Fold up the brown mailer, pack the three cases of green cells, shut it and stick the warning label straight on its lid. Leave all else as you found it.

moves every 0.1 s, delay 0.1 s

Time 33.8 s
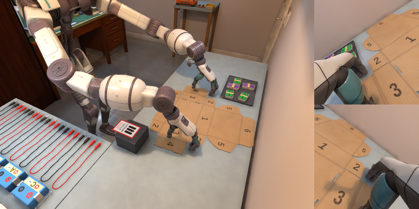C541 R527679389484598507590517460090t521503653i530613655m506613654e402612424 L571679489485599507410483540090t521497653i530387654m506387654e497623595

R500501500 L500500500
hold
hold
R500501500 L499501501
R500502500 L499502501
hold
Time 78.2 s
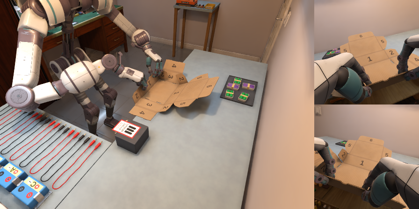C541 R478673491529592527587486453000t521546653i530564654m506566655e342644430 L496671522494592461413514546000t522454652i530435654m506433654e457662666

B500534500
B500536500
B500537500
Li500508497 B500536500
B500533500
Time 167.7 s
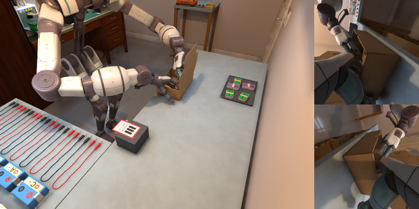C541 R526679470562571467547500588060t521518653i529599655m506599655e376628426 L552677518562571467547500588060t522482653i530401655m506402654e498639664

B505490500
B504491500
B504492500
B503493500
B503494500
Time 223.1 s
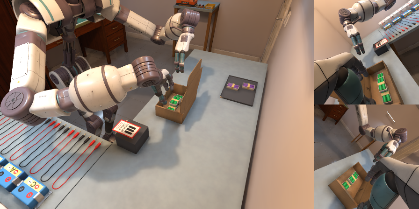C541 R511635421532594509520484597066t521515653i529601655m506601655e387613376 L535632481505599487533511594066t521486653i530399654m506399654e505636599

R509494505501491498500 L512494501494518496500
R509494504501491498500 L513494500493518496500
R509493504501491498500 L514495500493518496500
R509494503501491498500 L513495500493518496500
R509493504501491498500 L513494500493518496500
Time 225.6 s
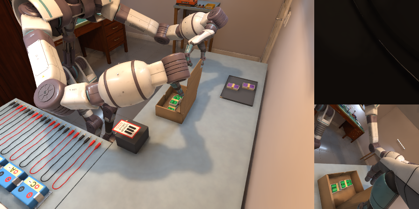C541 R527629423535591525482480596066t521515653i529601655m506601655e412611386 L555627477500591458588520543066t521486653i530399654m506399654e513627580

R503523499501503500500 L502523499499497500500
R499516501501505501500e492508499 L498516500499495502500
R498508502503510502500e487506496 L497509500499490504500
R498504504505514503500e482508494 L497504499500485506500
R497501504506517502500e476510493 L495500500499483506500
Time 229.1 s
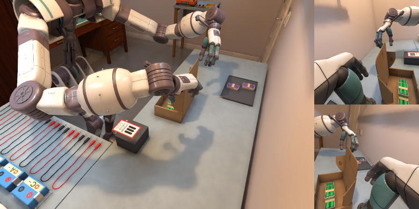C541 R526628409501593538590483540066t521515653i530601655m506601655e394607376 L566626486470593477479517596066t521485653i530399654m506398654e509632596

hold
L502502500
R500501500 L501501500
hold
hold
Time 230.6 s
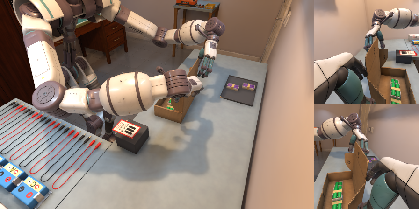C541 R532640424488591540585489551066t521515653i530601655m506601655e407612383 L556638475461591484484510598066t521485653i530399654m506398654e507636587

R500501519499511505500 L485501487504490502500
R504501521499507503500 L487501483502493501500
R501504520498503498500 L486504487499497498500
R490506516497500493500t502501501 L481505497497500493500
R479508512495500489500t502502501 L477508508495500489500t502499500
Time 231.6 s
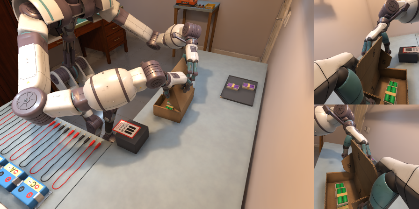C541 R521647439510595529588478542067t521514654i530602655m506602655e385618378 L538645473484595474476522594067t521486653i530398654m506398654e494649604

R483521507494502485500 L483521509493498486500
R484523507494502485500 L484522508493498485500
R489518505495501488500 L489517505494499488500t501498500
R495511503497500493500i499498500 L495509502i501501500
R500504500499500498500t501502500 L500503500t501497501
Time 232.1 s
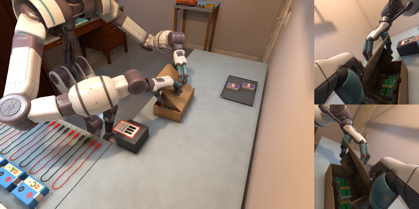C541 R514656442533592519582462542067t521515654i530602655m506602655e371623377 L532654476507592462480538590067t522486653i529398654m506398654e481657616

R501503499t501502499i500497499 L501502499500500500500
hold
L500501500t500497500
R501500499 Lt500499500i500499501m500498501
R499492490500502501500 Lt500504500i500495501m500495501
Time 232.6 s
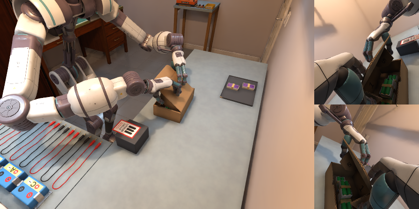C541 R515656442534592519582461542066t522515653i530602654m506602655e371623377 L532655476508592462480539590067t522485654i530398654m506398654e481657616

R497482479499504502500i500497501 Lt499509499i500490500m500492500
R503470476499508505500 Lt499513499i500487499m500490499
R513463480499512508500i500501501 Lt500516499i500484499m500489500
R519460485499515509500t499499501 Lt500517499i500484499m500488500
R520461488498516509500e532482498 Lt501514499i500484498m500488500
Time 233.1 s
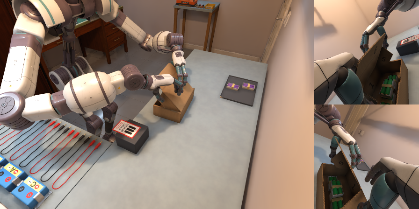C541 R517644432528595514590469531064t522516653i530600655m506602655e375616375 L532654476508592462480539590098t521501653i530380654m506385655e481657616

R515464494498516509500 Lt501514497i500489498m500489500
R510465500498516509500 Lt500506499i500492497m500490500
R505469508498516509500 L503499501502498506500t500502500i500501500
R504472514497515509500 L508500502503495513500t500498501i500504502
R506480524497515510500 L511501503504493517500
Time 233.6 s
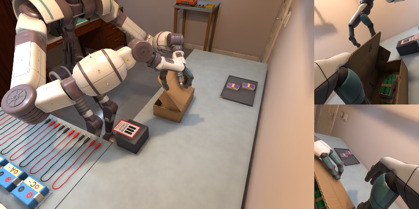C541 R522627431515599505599484505066t521515654i530601655m506602655e392608376 L532655477503593464476536590119t521516651i530371654m506370655e483657614

R510489534498515510500 L511503503504493518500
R512497543498514509500 L511502504505493519500
R512503548498512507500e551496525 L512502504505493519500
R508508551498508505500e543499525 L511502504504493518500
R504511549e533504523 L509503503503493518500
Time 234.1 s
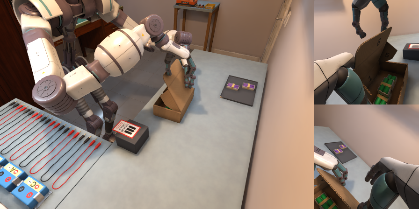C541 R527623450501600501598499481065t521515654i530601655m506602655e417606387 L537656479476592470456517588119t522514652i530370653m506370655e488654608

R501508534 L508503504501493517500
R500504514 L508503504499493516500
Rt501499500 L507504505497492515500
L506505505495492515500
Rt501498500 L505506506493492514500
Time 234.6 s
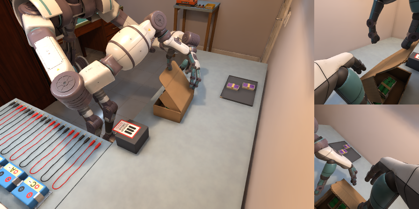C541 R527626461500600500598500480065t521516654i530601655m506602655e422607391 L540657480454582465442503581119t522514652i530370653m506370655e486656607

Rt500498499 L504506507490492513500
L502507507488491512500
L501508506487490512500
L501508506487490511500
L501508505486490511500
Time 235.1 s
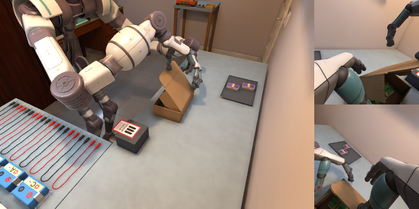C541 R527626461500600500598500480066t521515653i530601655m506602655e422607390 L541659483445561443430503571119t522514652i530370653m506370655e475665609

L500507504486489510500
L500507503487489510500
L499506502487488510500
Rt500499501 L499506501487487510500
L498507499488487510500
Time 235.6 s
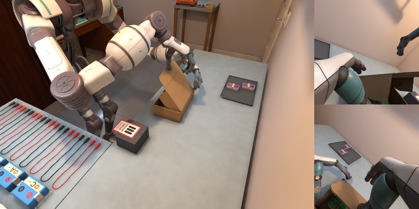C541 R527626461500600500598500480066t521514653i530601655m506602655e422607390 L542662484450535421416504555119t522514652i530370653m506370655e457676608

Rt500500501 L498507497490487510500
L497509495494487512500
L496511492497488514500
L499511491501490516500
L503511491505494516500
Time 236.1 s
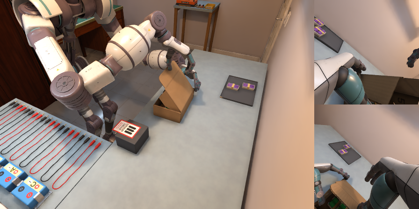C541 R527626461500600500598500480066t521515654i530601655m506602655e422607391 L541665481464516408407490535119t522514652i530370653m506370655e445682605

L505508495505497512500
hold
hold
hold
hold
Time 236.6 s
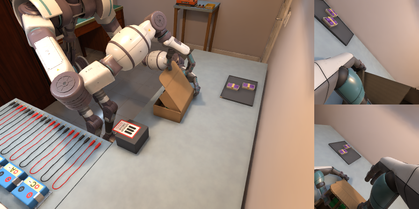C541 R527626461500600500598500480066t521515654i530601655m506602655e422607391 L542668479466516407408476530119t522514652i530370653m506370655e446681604

Rt500499499
R499500501
R499499501 L499499500
L498498500
hold
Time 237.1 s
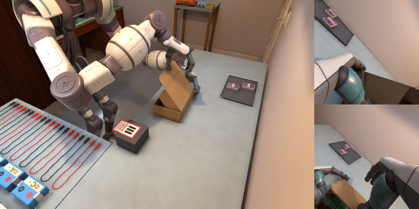C541 R527626461500600500598500480066t521515653i530601655m506602655e422607391 L542668479466516407408476530119t522514652i530370653m506370655e446681604

hold
Rt500500501
R498501501
R492505504500500498500
R485510506499500497500 L500500500
R482514507498500496500
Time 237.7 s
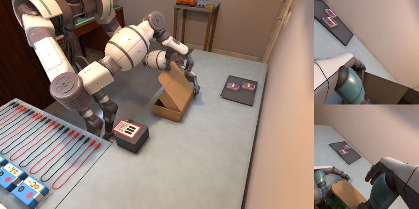C541 R524627462502600499598498480064t521516654i530601655m506602655e420609390 L542668479466516407408476530119t520514652i530370653m506370655e446681604

R483516507498500495500
R485519507498500495500
R487521506497500495500t501497500 Lt505500501
R491524505497500495500e488512497 Lt507499501i500502501
R494526503498500496500t502497500 Lt510499501
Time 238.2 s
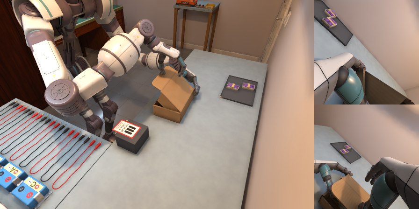C541 R518635465510599495597489481065t520515653i530601655m506602655e414615388 L542668479466516407407477530119t515514651i530368653m506369655e446682604

R499527500499500497500 Lt511499501i499503501
R503525498 Lt512499501i499504501
R508524496500500500500t503498500 Lt511498501i499504501
R512522495501500501500 Lt510499501
R515520493501500502500 Lt509499501
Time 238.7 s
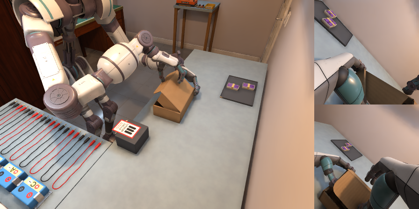C541 R520646464511599495597488481068t522513653i530601655m506602655e411620389 L542668479466515407407477530119t522513652i530370653m506369655e446682604

R514517493
R509511495
R504505498500500500500t500502500 Lt502499500i500503501
R501502499t500503500 Lt500499500i500505501
Rt499504500 Lt499499500i500506501
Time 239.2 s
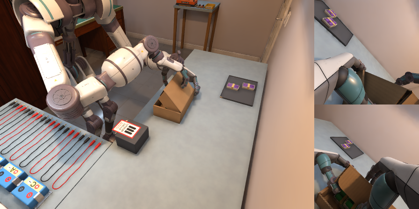C541 R524650463509599495598490481069t523512653i530601655m506602655e412621390 L542668479466516407408476530119t527513652i530371653m506369655e446682604

Li500507502
Rt499505500i500500499 Li500506502
R501503498t499505500 L501500500500504500500t499500499i500507502
R501503498501500502500t499505500 L503500501501510500500t498500499i500508502
R502504497502501503500 L505501503501515500500t499499500i500509502
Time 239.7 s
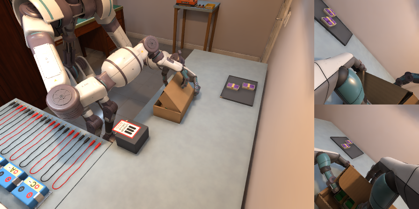C541 R523651463508600496598491481067t522514653i530601654m506602655e412621390 L542667479460516410410476535119t525513651i529376655m506369655e450680605

R503504497502501504500t499504500e503496500 L506501504501517501500t498500500i500508502
R503504497502501504500t499505500 L506501504501518501500t498501501i500507502
R502503497502501503500i501500501 L505500503501518500500t498501500
R500507498500500500500 L504500502501514500500
R496511500497500494500 L502500501500508500500t499500500i499506501
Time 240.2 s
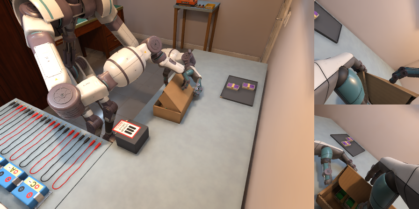C541 R524652462504600499598496479066t521515653i530602655m506602655e413620391 L545667482436516425424475559119t522514652i530380656m506369655e466673602

R493514503495500490500 Li500505501
R491516504494500489500i500499500
R491515503495500490500
R490516504496500492500t500503500i499498500 Li500503500
R490514504497500495500i499497500 L499500499
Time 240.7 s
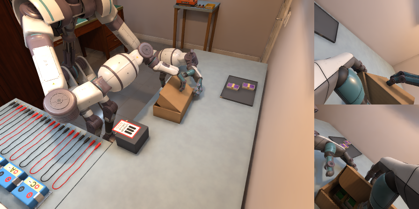C541 R521658463521597490595478480068t521515653i530604655m505602655e405627390 L545667482434516426425475561119t521514652i530380656m506369655e467672602

R490513504499500500500i499495500e494504499
R492510504501500503500i500494500m501498500 Li500501500
Ri500493500m501496499
Ri500492500 Li500501500
Rt500504500i500491500m501494499 Li500492499
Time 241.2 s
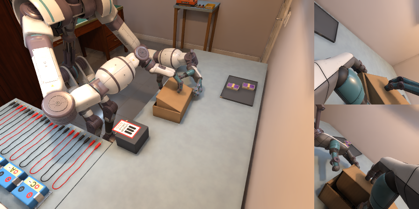C541 R518661465521597490595477480070t521514653i530605655m505605655e403629390 L544667482434516426425475561118t521514652i530382656m506369655e467672602

Ri500490500m501493500 Li500489498
Ri500490500
Ri500489500m501493500 Li500496499
R498504500501499503500t500498500i500496500m501500500
R496505501502499506500t500494500i500501500m501505499
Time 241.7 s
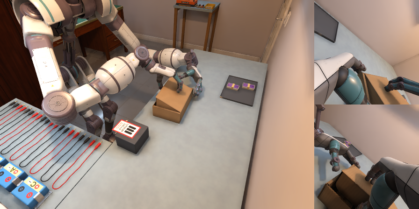C541 R518661465521597490595477480070t522513654i530603655m506603655e403629390 L544667482434516426425475561119t521514652i530371654m506369655e467672602

R495505501503499508500t500489499i500507500m501510499
R495504501504499509500t499487499i500511500m500514499
R496505500504499509500i501510500
R497505500503499509500t500495500i501508500m499505500
R498506499503499509500i501505500
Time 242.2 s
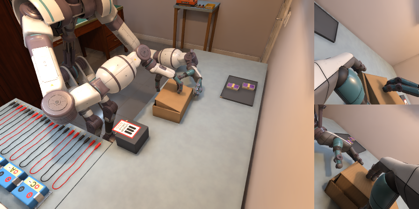C541 R515662466509599496598490480100t521497653i529617655m506618654e405627390 L544667482434516426425475561119t521514652i530372654m506369655e467672602

R498505499503499509500t500501501i501504500
R497505499504499509500m500498501
R497505500504499508500t500501500i501500499
R497506499504499508500i500498500m500495501e505495500
R497506499503499509500i499497500
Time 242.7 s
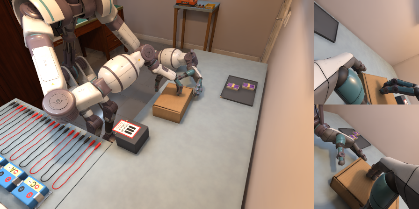C541 R513664466497600502598503482101t521499653i531619654m506620654e406625390 L544667482434516426425475561119t521514652i530372654m506369655e467673602

R498505499503500507500m500494501
R498506500502500505500
Rm500492501
Rm500491502
Rm500490502
Rm500489502
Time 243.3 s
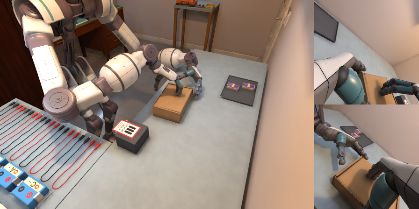C541 R513663466494600503598507483100t521499653i530617655m506620654e407624389 L544667482434516426425475561119t521514652i530372654m506369655e467673602

hold
Rm500488501
hold
Rm500489501
Rm500490501
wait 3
Rm501493501
hold
hold
Rm500494501
hold
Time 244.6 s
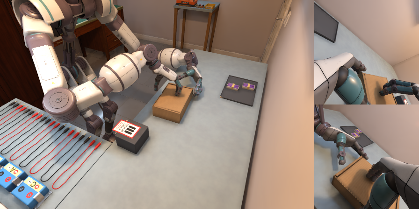C541 R513663466493600503598507483097t521499653i530617655m506616654e407624389 L544667482434516426425475561119t521514652i530372654m506369655e467673602

Rm500495501
hold
Rm500496501
hold
hold
Rm500497501
hold
hold
hold
Rm500498501
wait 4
R498499500t500501500 L508489501t500494502i500501500m500501500
R497491500t500505500i500496500m500495500 L515477505t500490502i500504501m500505500
R497483500t500508500i500493500m500492500 L514465515t500488501i500507500m500508500
R497480499500501501500t500511500i500490500m500491499 L506462525t500488500i500507499m500510500
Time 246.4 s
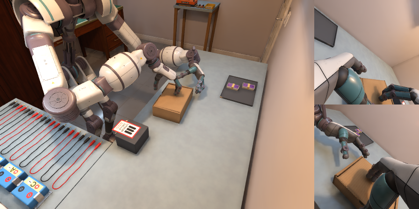C541 R512660466491600504598509483089t521503653i529614655m506612655e408623389 L548659484434516426425475561108t521505654i529378656m506374655e471670603

R493483497499501499500t500511500i500489500m500490500 L502458532t500490500m500511500
R490487493499501497500t500512500i500489500m500489500 L501459532t500490500i500506499m500511500
R487491487498502495500t500511500i500489500m500489500e481494488 L500467525501503497500t500490500i500508500m500511500
R485495483498502493500t500510500i500489500m500489500e475496486 L501477515501506494500t500489500i500510500m500511500
R483497480497503492500t500509500i500489500m500489500e469498485 L501487504502510490500t500490500i500511500m500511500
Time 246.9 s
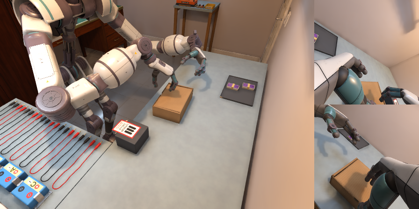C541 R507653461499600501598502480056t521519653i529597655m506595655e402620385 L549641498433520429426478563078t522489653i529391655m506391655e475663613

R481501479497503491500t500509500i500488500m500489500e466501486 L501497498502512488500t500491500i500511500m500511500
R482499479497503491500t500509500i500488500m500489500 L501497494502513486500t500491500i501511500m500511500
R481500479497503491500t500509500i500495500m500495500 L501500494502512486500t500492500i501511500m500511500
R481499479497503491500t500504500i500495500m500496500 L501498494502512485500t500492500i500511500m500512500
R481500480497503491500t500503500 L500500495503513485500t500491500i500511500m500512500
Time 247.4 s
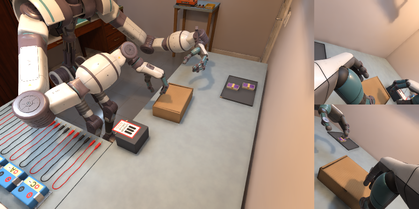C541 R498652450515599495596485475031t522532653i529584655m506583655e383620378 L549640497426539445437492577048t521476654i530408655m506408655e485657608

R481501480496503491500t500499500i500499500m500499500 L499500494503513485500t500491500i500511500m500512500
R481500480496503491500t500504499i500497499m500498499e463494492 L500499494503512486500t500490500i500511500m500511500
R481500479497503491500t500501500i500499500m500499500 L499499494503512486500t500490500i500511500m500505500
R481501480497503492500t500501500 L499499495503512486500t500496500i500505500m500505500
R479503481497503492500t500504500i500497500m500499500 L498500494503513486500t500496500i500504500m500504500
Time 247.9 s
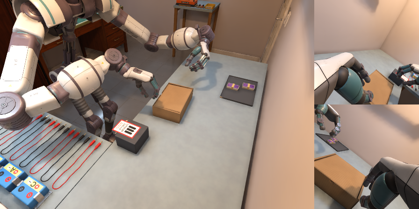C541 R489652439529595488590468471027t522533653i529581655m506581655e364618375 L549641495429560463455501589020t522463654i530423655m506421655e493650602

R479502482497503492500t500501500i500501500m500501500 L500499494502513485500t500498499m500502499
R478503482497503492500 L500499494502513485500t500493498i500505499m500502499
R478504482497503492500m500501500 L498500495503512486500t500497500i500501500m500501500
R477505483497503492500e463487497 L498499495503512486500t500497499i500502499m500502500
R476505483497502492500 L498499495502512485500t500495499i500503499m500502500
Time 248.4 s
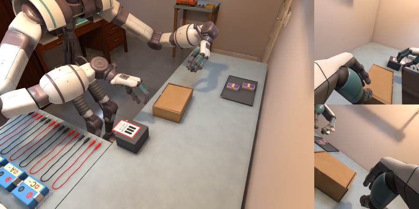C541 R478653430542589481583454469026t522535653i529582655m506581654e344614373 L549641493440578481477506597012t522458653i530426654m506425654e500644597

R476506484497502493500 L498499495502513485500t500501500i500498500m500499500
R475506484497503493500 L498500495503513486500m500499500
R475506484498503493500 L498500494503512486500i500497501
R475507485498502493500 L498500494502512486500
R475507485497502493500 L497500495502513486500
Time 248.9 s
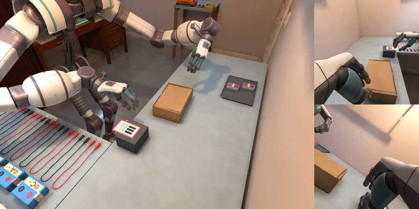C541 R466656422552582475575442468026t522535653i529582655m506581654e326606374 L548642490460592496501505600014t522459653i530425655m506425654e504639593

R475507485497502494500 L497500496503513486500
R475507485498503494500 L497500495503512485500
R475507485498503493500 L497500495502512485500
R475507485497503493500 L497500495502512486500
R476507484497502493500 L497501496502513486500
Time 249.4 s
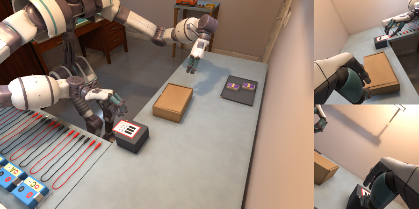C541 R453658414561573469566432468026t522535653i529582655m506581654e315596375 L548642489485599506524498597014t522459653i530425655m506425654e507635591

R476507484497502493500 L497501496503513486500
R477507485498502494500 L497501496503512487500
R485504491499502496500 L498500497501507492500
L499501499500503497500
R500501500
